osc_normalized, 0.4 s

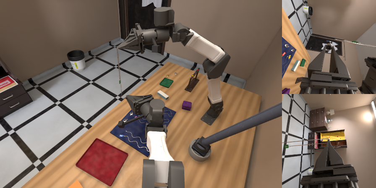R 389 146 485, 58 81 -11, 4 11 99, 0. L 365 142 232, 95 -30 -3, 3 -1 100, 18. Camera -23 472 737, 50 -54 -68, -72 -69 2

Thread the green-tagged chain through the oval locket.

[0.000, 0.000, 0.000, 0.000, 0.000, 0.000, 1.00, 0.000, 0.000, 0.000, 0.000, 0.000, 0.000, 0.58]
